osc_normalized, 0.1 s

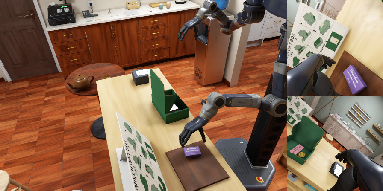R 440 -271 372, 16 6 -98, 93 34 17, 96, tips 15 -12 123, 21 106 124, 4 106 125, -12 107 122, -28 104 102. L 519 379 101, -3 37 -93, -100 -8 0, 96, tips 15 9 124, 21 -102 125, 4 -103 125, -13 -104 121, -28 -102 103. Base. Camera 709 1067 914, 4 -80 -60, -100 0 -7

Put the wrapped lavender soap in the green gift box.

[-0.002, -0.001, 0.000, 0.000, 0.000, 0.000, -0.99, 0.000, 0.000, 0.000, 0.000, 0.000, 0.000, 0.000, 0.000, 0.000, 0.000, 0.000, 0.000, 0.000, 0.000, 0.000, -0.001, 0.002, -0.067, 0.000, 0.000, 0.000, -0.99, 0.000, 0.000, 0.000, 0.000, 0.000, 0.000, 0.000, 0.000, 0.000, 0.000, 0.000, 0.000, 0.000, 0.000, 0.000, 0.000, 0.000, 0.000]
